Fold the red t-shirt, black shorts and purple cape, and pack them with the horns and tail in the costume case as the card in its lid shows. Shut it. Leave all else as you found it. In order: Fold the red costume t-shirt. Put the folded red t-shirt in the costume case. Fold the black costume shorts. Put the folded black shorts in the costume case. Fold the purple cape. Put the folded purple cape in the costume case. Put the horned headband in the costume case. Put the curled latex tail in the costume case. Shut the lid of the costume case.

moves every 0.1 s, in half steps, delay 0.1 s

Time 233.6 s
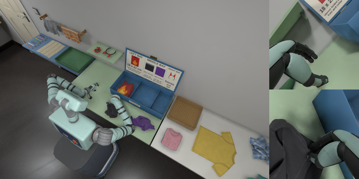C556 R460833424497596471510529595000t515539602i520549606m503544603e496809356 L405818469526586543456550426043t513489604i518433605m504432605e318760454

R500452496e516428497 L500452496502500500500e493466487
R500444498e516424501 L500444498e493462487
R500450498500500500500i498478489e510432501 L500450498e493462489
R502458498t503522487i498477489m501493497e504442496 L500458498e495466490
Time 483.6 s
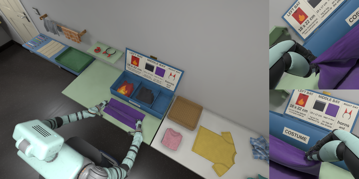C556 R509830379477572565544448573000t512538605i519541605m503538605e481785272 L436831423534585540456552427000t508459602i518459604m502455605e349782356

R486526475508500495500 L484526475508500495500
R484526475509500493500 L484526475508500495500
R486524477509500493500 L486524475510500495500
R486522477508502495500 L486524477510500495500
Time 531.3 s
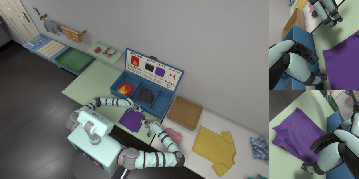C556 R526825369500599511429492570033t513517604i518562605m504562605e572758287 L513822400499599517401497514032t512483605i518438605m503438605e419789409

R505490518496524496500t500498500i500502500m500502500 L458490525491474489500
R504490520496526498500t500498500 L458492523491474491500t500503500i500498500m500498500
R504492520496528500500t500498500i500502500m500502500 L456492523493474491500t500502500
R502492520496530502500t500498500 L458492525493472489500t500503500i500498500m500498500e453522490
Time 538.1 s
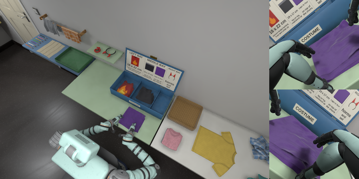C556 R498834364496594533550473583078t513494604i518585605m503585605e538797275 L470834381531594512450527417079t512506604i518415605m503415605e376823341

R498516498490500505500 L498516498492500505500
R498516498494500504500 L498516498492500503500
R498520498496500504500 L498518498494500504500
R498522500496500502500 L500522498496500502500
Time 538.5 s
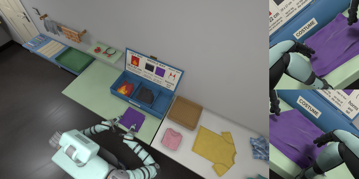C556 R498838364492596527551481584080t513493604i518585605m503586605e538798275 L470838381527596505449519416079t512506604i518414605m503415605e377823341

R500520500 L500520500
R500514498498500502500 L498516500498500502500
R500506498
hold
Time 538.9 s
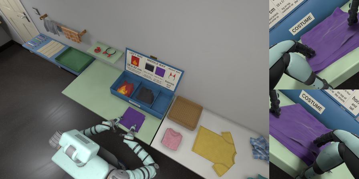C556 R498843364491596525551483584080t513493604i518585605m503586605e537798275 L470843381526596503449517416079t512507604i518415605m503415605e376823341

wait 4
L500498498
hold
hold
hold
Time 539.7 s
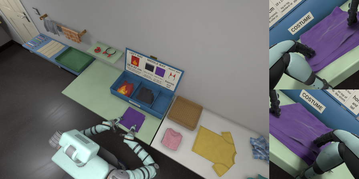C556 R498843364490596525551484584080t513493604i518585605m503586605e537798275 L470843380526596503449516415079t512507604i518415605m503415605e377823341

R498498500 L498498500
R498502500 L498502500
R498504498 L498504500
R498504498 L500504498
R498504498 L500502498
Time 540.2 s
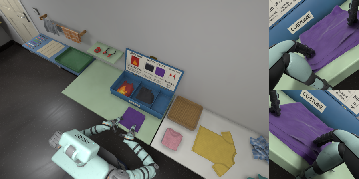C556 R498844364490596525551484585080t513493604i518585605m503586605e537799275 L470844381526597503449516415079t512507604i518415605m503415605e376823341

R500504498
R500504500 L498500498
R498504500
R498504498m500499501 L498500500m501500500
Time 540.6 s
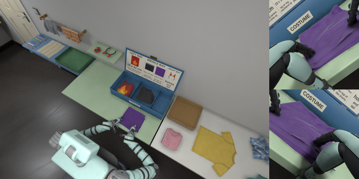C556 R498845364491596525551483584080t513493604i518585605m504586605e537799275 L470845380526596503449517416079t512507604i518415605m503414605e376823341

hold
hold
Rm499498501
Rm499497501
L500500500
L500502500m499501501
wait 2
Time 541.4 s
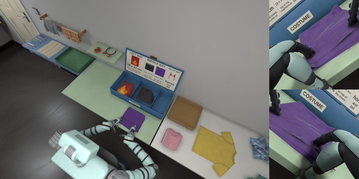C556 R498845364491596526551482584080t513493604i518585605m504586605e536800275 L470845381526596504449517416080t512506604i518415605m504414605e376823341

Rm499496501 L500504500
hold
Rm499496502 Lm499502501
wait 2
R498504500498500500500t500503501i500499500m500498500 L498504500500500500500t500498500m500501500
R498504498500500500500t500507502i500496501m500497500 L498504498t500493502i499503501m500502501
R496504496502500500500t500502500i500498500 L496504496502500498500t500499500i500502500m500501500
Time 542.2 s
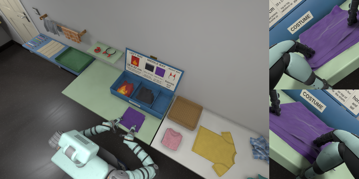C556 R498845364492596526551481584078t513494605i518584606m504586605e536800274 L470845380527596505449519416079t512505605i518415605m504413605e376824340

R494504494504500498500t500506501i500496501 L494504494504500496500t500493501i500504501m500504500
R492504493506500496500t500498499i500500499m499497500 L494504494506500496500t500501499i500498499m500503500
R492504493508500497500t500501500i500499500m499498500 L494502494506500496500t500501499i500499498m499506500
R494502494508500497500t500509501i500494501m500494501 L496502494506500494500t500501499i500498499m499506501
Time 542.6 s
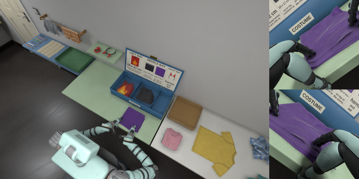C556 R497846363494595530550477583072t513499605i517581606m504587605e535801273 L469846380529595509450523417071t513500605i518419607m504414605e374824339

R496502494506500496500t500501499i500498499m500494500 L496500496508500495500i500500499
R496502494506500496500t500500499i500498499 L496502496508500495500t500498500i500503500m500506501
R494502494508500497500m500495500 L496502494506500494500i500504500
R494502496508500495500t500500499i500499500m500494501 L496502494506500496500t500497500i500504500m500505500
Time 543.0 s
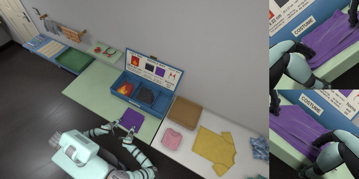C556 R497846362497593536549470582067t513501605i517578605m504584605e534803271 L469846379533593515451530418071t513501605i518419606m503417605e371824337

R494502496506500494500t500505501i500496501m500497501 L496502496508500497500
R496502494506500496500t500513500i500490500m500495500 L496502496508500495500t500497500i500503500m500505500
R496502494508500497500t500501500i500499500 L496502494508502495500t500496500i500502500m500502500
R496502494508500495500t500499499i500500499m500495500 L496500494508500495500t500487500i500507500m500505500
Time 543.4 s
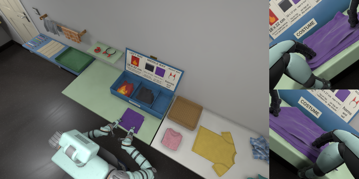C556 R496847361501591542548463580057t513508605i518573606m504580605e533805268 L468847378537591521452538421063t513498605i518424606m504420605e368824335

R496502494508500495500t500500499i500499500m500499501 L496500496506500494500t500499500i500502500m500505500
R496502494508500497500t500508500i500494500m500497500 L496500496506500494500t500501500i500501500m500505500
R496502494508500497500t500500501i500499500 L494500494508500495500t500503500m500505500
R496500494506500494500t500499500i500499500m499495500 L496500494508500495500t500499500i500502500m500505500
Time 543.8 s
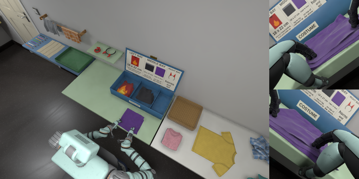C556 R496847361504588547547457577056t513508604i518573605m504579605e532807266 L468847378540588525453543423056t513493605i518427606m504423605e367825333

R494500494506500494500i500499500m499495500 L496500494508500497500t500494500i500503500m500501500
R494500496508502495500t500501499i500497500m500495500 L496500494508500497500t500499500i500501500m500502500
R496500496508500495500m500495500 L496500494506500494500t500497500i500501500m500502500
R496500494508500497500t500502500i500497500m500495500 L496500496506500494500t501489499i500507500m500506500
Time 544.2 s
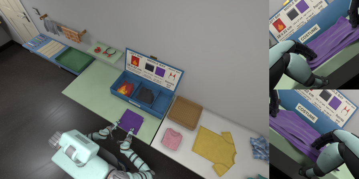C556 R495848360508585552545450574054t513507604i518572605m503576605e530808265 L467847376543585531455550426052t513491605i518429606m504425605e365825331

R496500494506500498500m500495500 L496498496506500496500t500499500i500503500m500505500
R496500496502500498500m500495500 Lt500493499i500504499
Rt500502500m500499500 Lt500505500i500499499m500503500
Rt500506500i500496500m500498500 Lt500504500i500499500m500503500
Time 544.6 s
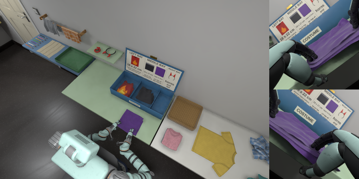C556 R495848359509582556544446572049t513509604i518569605m504573605e529809263 L467847376545582534456554428043t513486604i518432606m504429605e364825329

Rt500501500i500499500 Lm500504500
Rt500502500i500498500m500499500
R500498500t500499500i500499500m500495500 Lt500499500i500501500m500501500
R500498500498500502500t500499500 L498500498498500502500t500494500i500504500m500502500
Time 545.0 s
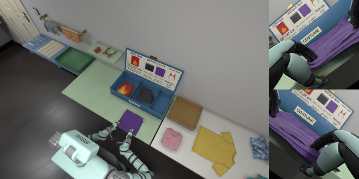C556 R495848359510582556544446572046t513512604i518569605m504574605e529809263 L467847376545582534456554428047t513490604i518431605m504430605e364825329

R500498498494500504500t500501500i500497500 L498498498494500502500t500498500i500502500
R500496498494500504500i500497500m500495500 L498496498494500504500t500498500i500502500m500505500
R498496498494500504500t500504500i500495500m500499500 L498496498496500504500t500497500i500504500
R498496498t499500500i500499500 L498496496
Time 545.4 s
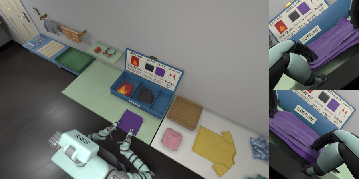C556 R495847359508584553544449574044t513513604i518567605m504572605e530809263 L467847376543584532455551426043t513487604i518434605m504429605e364825329

R498494496t500508499i500495499m500497499 L496498496t500496500i500505500m500510500
R496494494502500500500t500501500i500498500m500498500 L494498494500500498500t500496500i500505500m500505500
R495496492504500498500t500503500i500495500m500493500 L495498492504500498500t500496500i500506500m500501500
R494496494506500496500t500503500i500496500m500488500 L497498492504500496500t500496500i500505500
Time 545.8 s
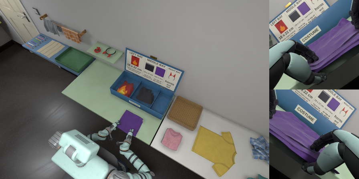C556 R494847358508584553545449574038t513517604i518564605m504570605e530809263 L466846375544584532456551427034t513482605i518439606m504433606e364825329

R494498496506500496500i500495500m500488500 L496498494504500496500t500496500i500505500
R496500496506500496500i500495500m500489500 L496498496506500496500t500498500i500503500m500501500
R496502494504500496500t500503500i500496500m500500499 L496498496t500491498i500509498m500505499
R496504494504500498500i500496500m500501499 L496500496504500498500t501479493i499516495m500510498
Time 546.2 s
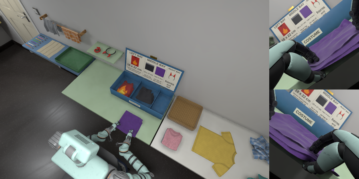C556 R494846357510581557543444571028t513520604i518558605m504563606e529810261 L466846374546581536457556429028t513479605i518442606m504433606e363825327

R496502496504500498500t500503500i500496500 L498500496506500496500t503470487i499522491m500513496
R498500498504500496500t500503500 L498502496504500496500i499520492m500511497
R498500498504500496500t500503500i500494500 L496502498504500498500t502486494i499515495m500506499
R498502498504500498500t500503500 L498504500504500498500t501493498i499510497m500501501
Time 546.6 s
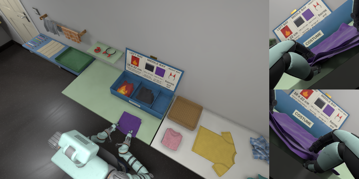C556 R493846356512579560542441569025t513523604i518557606m504564605e528811260 L465846373548579539459559431002t514462600i518450603m504445603e362825325

R498500498504500496500t500503500i500498499 L498502500504500496500t500497500i500508498
R498500498504500496500 L498502500506500498500t500501501i500506499m500500501
R498502498504500496500t500503500 L498500498506500498500t499505503i500504500m500499501
R498500498504500496500 L498500498504500496500t499504502
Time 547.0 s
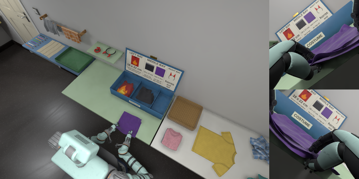C556 R493847356514576563540437567022t513526604i518557605m504564605e527811260 L465846373550576542460563434003t514463601i517450605m504444604e361825323

R498498496504500498500t500503500i500499500 L498500498t500502501i500505499m500501500
Rt500507498i499493498m500497499 L498500498502500498500t500498500i500506499
R498500498502500498500t502518493i499485495m500492498 Lt500497499i500507498m500502500
Rt503527486i499478492m500488497 L498500498502500500500t500495499i500507498m500502500
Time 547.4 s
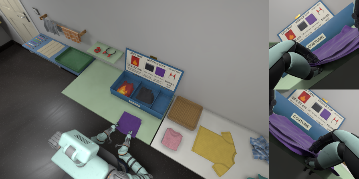C556 R493847356515574565540435565015t513531603i518555605m504563605e527812259 L465845372551574544461565435005t513466603i518451605m504445605e361825322

Rt503522488 Lt500495498i500508497m500503499
Rt502514493i499483494m500495499 Lt500494498i499509497
Rt501509496i499486496m500498500 Lt500493497i499510496m500503499
Rt500504498i499489497m500499500 Lt501492497i499511496
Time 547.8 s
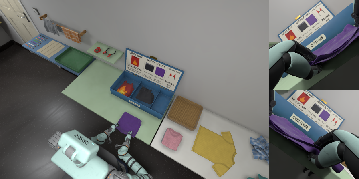C556 R493846356516573566539434564002t514540600i518553604m504556603e526812259 L465845372551573544461566436002t514464602i518452605m504447604e361825322

Rt500500501i500492499m500501501
Rt499496502i500495499m500502501 Lt501493497
Ri500494499m500501501 Lt500494498i499510497
Rt500501500i499493498 L500502500t500495498i499509497
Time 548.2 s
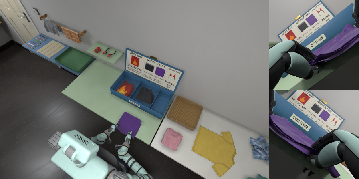C556 R493846355516573566539434564007t514536602i518553605m504557604e526812259 L465845372551573544461566436002t514464602i518452605m504447604e361825322

Rt500504499m500499500 Lt500496499m500501500
Ri499492498 Lt500497499i500508498
Rt500505498i500491497m500498499 Lt500498499i500507498
Rt501506497i500490497 Lt500499500i500506498
Rt501507497m500497499 Lt500496499i499508497
R500502500i499489497 L500502500t500494498i499509497m500502500
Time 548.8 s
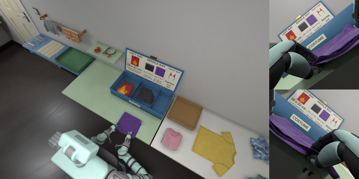C556 R493846355516573566539434564004t514538602i518553605m504556604e526812259 L465845372552573544461566436003t514465603i518452606m504447604e361825322

R498500498t500507497i499488496 L500500498t501488495i499513495m500504499
R498498498t501508496 L498500498t502479489i498520491m500508497
R498498498t501509496i499487495m500497499 L498498498t503478488i498520490
R498496496498498500500t501510496 L498498498t503478488i497521490m500508497
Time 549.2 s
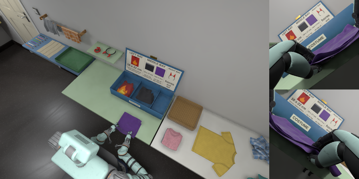C556 R492846355515574566539434564002t514538601i518552605m504555604e526812258 L465845372551574544461566436000t514464603i519453605m504449604e361825321

R496496496i499486495 L498496498t503477487m500507497
R498496498t501511495m500497499 L496496496t503476486i497522489
R498494498t502513494i500485495 Lt503475486i497522489m500507497
R498494496t502514493i500485494m500496499 L498496498t502480490i497519491m500505498
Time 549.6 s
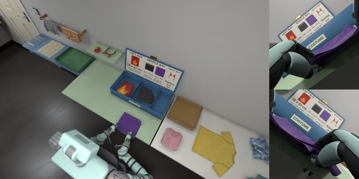C556 R492845355515574566539435565001t513539602i517551605m504554604e527812258 L464845371551574544461566436000t514463603i519453606m504450604e360825321

R498494496t502515493i499484494 L498494498t501487494i498514494m500503499
Rt502516492i498483493m500496499 Lt500490496i498512495m500502499
R498496500
Rt501509497i501488496m500498500 Lm500502499
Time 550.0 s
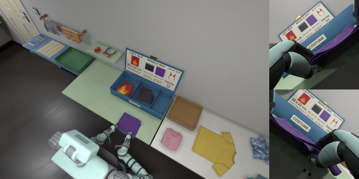C556 R492845354515574565539435565000t513539602i515551605m504553604e527812258 L464844371551574544461566436000t514464603i518453606m504450604e360825321

Rt502507498i502489497m500499500
hold
Rt501508497i500488496
Rm500498499
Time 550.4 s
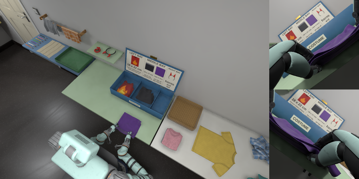C556 R492844354515574565539435565001t513538603i517550606m504553604e527812258 L464844371551574544461566436000t513464603i518453606m504450604e360825321

R498496500 L498494498500500502500
R500490500498500502500 L498488500498500502500
R500482500 L500482502
R500474502496500502500 L502476502496500502500
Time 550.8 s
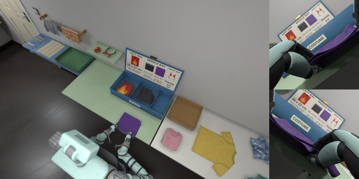C556 R492843355514575565539436566001t514538603i518550606m504553604e527811258 L464843371551575543460565435000t513464603i518453606m504450604e360825321

R502470504496502502500 L502470502496500504500
R502468502496502504500e509492509 L500468502496498504500
R500468502496500504500 L500468502496498504500
R502468502496500502500 L502468504496500502500
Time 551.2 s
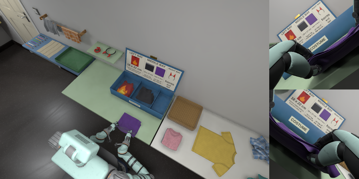C556 R493837355513577562541439568001t514538603i518550606m504553604e529810259 L465837372548577541459561432000t513464603i518453606m504450604e361825323

R502468502496500502500 L502468504496500502500e507500519
R502468502496500502500 L500470502496500504500
R500472504496500502500 L500472502496500504500
R500478502498500502500 L500476502
